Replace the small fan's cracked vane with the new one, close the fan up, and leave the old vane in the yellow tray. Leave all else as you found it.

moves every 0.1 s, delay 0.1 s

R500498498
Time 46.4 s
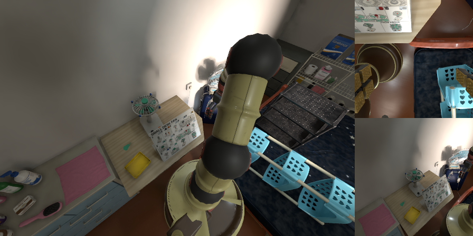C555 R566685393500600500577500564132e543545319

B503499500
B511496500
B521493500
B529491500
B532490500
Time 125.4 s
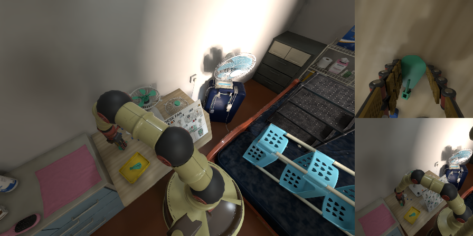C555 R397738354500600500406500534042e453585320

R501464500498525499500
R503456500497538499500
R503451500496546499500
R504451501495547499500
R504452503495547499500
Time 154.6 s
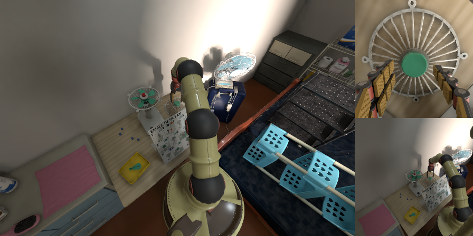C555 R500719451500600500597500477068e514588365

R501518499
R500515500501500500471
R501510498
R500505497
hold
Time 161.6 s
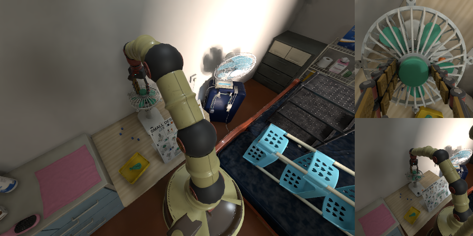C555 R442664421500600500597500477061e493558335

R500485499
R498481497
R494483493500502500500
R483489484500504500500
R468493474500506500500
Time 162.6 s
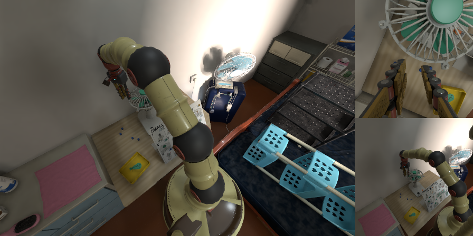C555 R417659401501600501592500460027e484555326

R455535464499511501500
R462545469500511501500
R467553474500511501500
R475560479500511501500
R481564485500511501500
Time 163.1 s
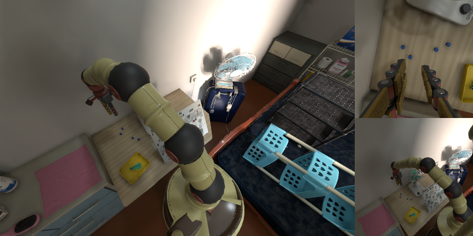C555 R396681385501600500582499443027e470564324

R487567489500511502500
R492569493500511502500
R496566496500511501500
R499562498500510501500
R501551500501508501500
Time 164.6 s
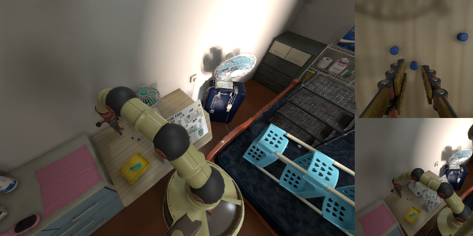C555 R390730380500600500565500424027e454591331

R501518499
R501513500500500500473
R502508499
Re495503504
hold
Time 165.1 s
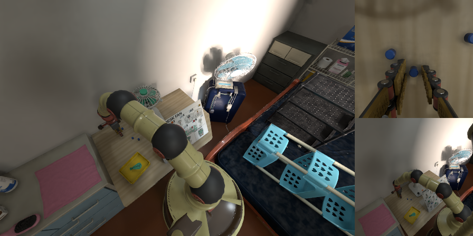C555 R390738380501600500565499424027e453597332

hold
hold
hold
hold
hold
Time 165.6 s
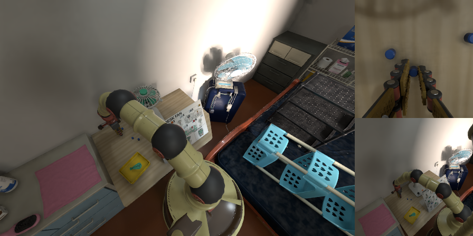C555 R390738380500600500565500424014e452596332

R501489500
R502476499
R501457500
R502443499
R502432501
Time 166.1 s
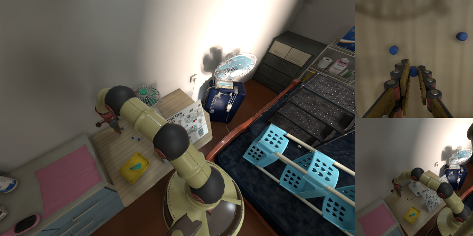C555 R390727380500600500565500424014e454590331

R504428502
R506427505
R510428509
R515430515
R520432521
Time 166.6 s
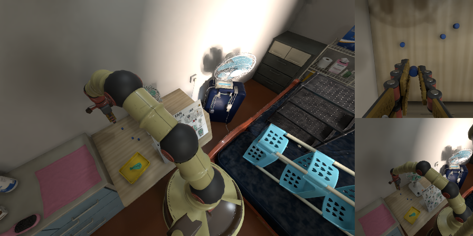C555 R392692383500600500565501424014e464571325

R525437528
R530442534
R535450540
R540457545
R543466548
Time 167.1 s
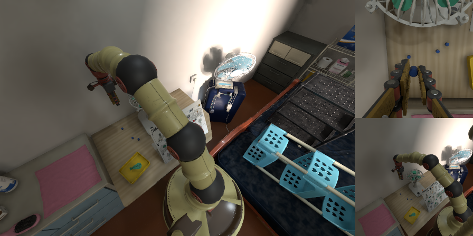C555 R406663399500600500565500424013e475560326

R545474551
R546481552
R547486553
R547491553
R547496554
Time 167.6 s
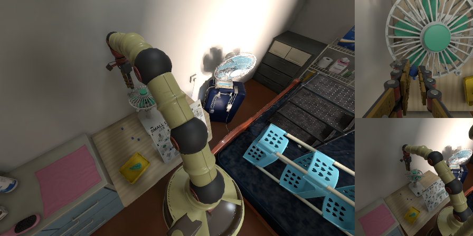C555 R428653425500600499565499424013e485562337

R547504553
R544513550
R535525539
R523534526
R511533511502500500500
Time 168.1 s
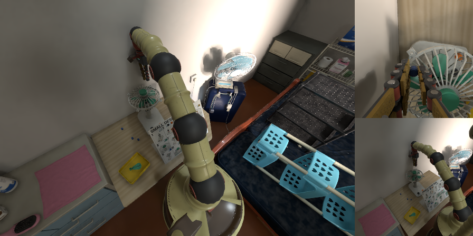C555 R448660449500600499565499424013e491574353

R503525502
R499511497
R499502497
hold
hold
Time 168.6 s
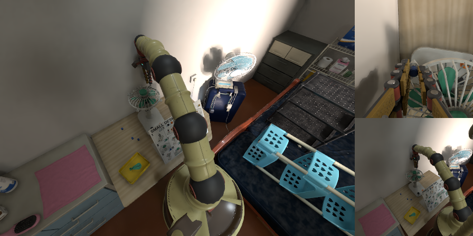C555 R450669451500600500565500424013e492577356

hold
hold
R499498497
hold
hold
hold
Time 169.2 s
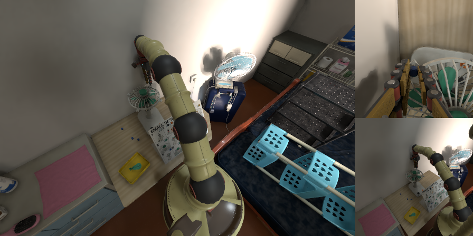C555 R449669451500600500565500424013e492577356

hold
R500500498
R500502498
R500504498
R500503498
R500502498
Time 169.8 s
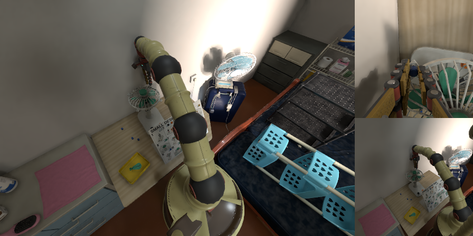C555 R449671451500600500565500424013e492578356

R500501498
R500502498
R500502498
R500503498
R500502498
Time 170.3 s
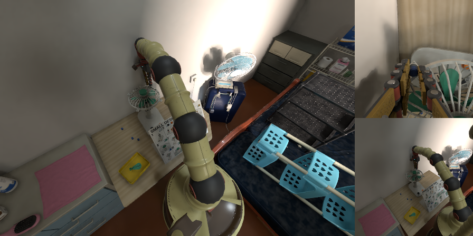C555 R449673451500600500565500424013e492578356

R500502498
R500502498
R500504498
R500505498500500500511
R500503498
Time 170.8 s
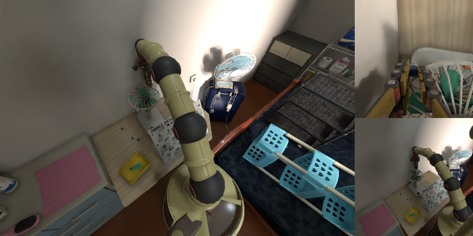C555 R449674451500600501565501424013e492579357

R500500498
R500498498
R500497498
hold
hold
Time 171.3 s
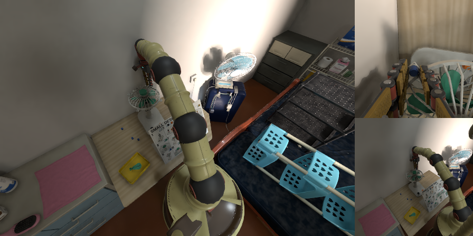C555 R449674451500600500565500424024e492579356

hold
hold
hold
R500489498
R500478498500500500503
R500464498500497500500
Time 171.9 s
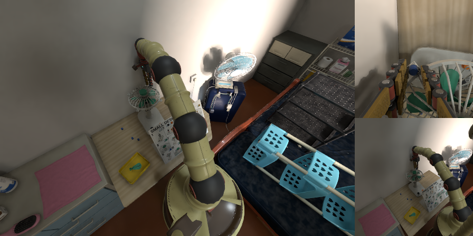C555 R449672451500600500565500424025e492578356

R500460494500495500500
R497464484500493500500
R493473470500493500500
R487484453500491500500
R483492440500490500500
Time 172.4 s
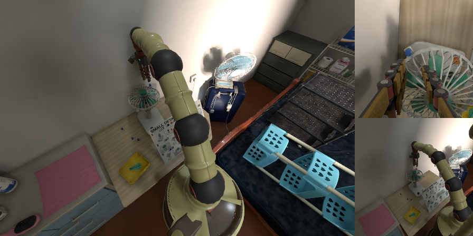C555 R447656443500600501572501431028e493569349

R482497433499489499500
R482498432499488499500
R482499433499488500500
R483499434499489500500
R483501434499489500500
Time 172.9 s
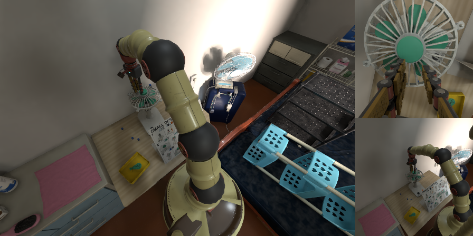C555 R438655411500600501585500447028e494552328

R483506434499488500500
R483514436499488500500
R484522440499489500500
R486534447499489500500
R489545457499489500500
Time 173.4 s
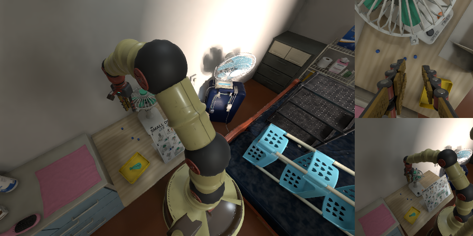C555 R429662379500600501594500465028e494544311

R493557471499489500500
R497563484499489501500
R500567494499488501500
R501567499499488501500
R501568501500489501500
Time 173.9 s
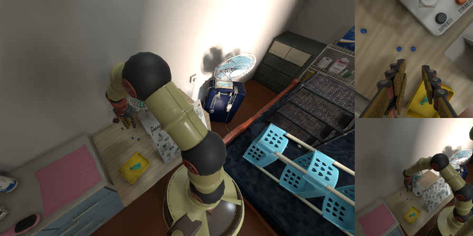C555 R427693368501600500599499485028e486551313

R501566501500489501500
R501562501500490501500
R501555501501491501500
R502541501501494501500
R502526501501496501500
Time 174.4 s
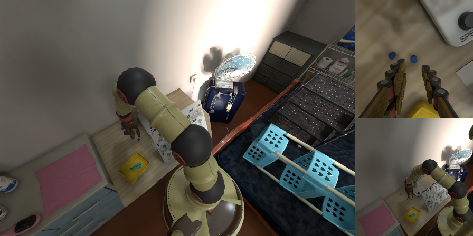C555 R427724367501600500600499502028e474568324

R502511501
R501503501
hold
hold
hold
hold
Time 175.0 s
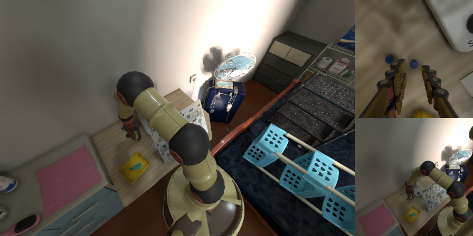C555 R427730368500600500600500504028e471573327

R502498501
hold
R502498501
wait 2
R501507500
R502514501
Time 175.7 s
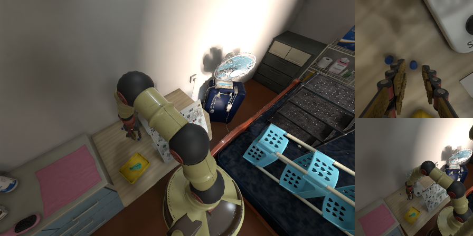C555 R427729368500600500600500504028e471573327

R502519501
R501515501500500500472
R501511499
R501504499
hold
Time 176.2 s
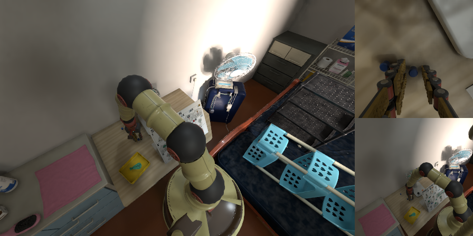C555 R427737369501600500600499504027e469579330

R502499500
hold
hold
hold
hold
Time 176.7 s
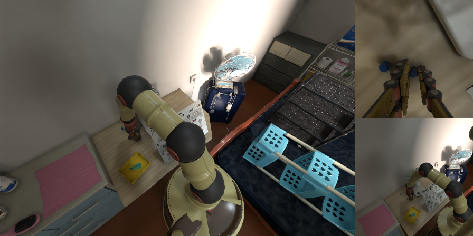C555 R427738369501600500600499504014e468579330

R501490499
R501478499500499501500
R501461500500496501500
R502449500500494500500
R502438501500493500500
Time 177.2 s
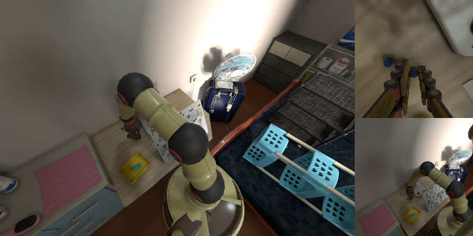C555 R428730368500600500600500507014e472573327

R502433502499493499500
R502431504499492499500
R503431506499492499500
R504431508499492500500
R506432512499492500500
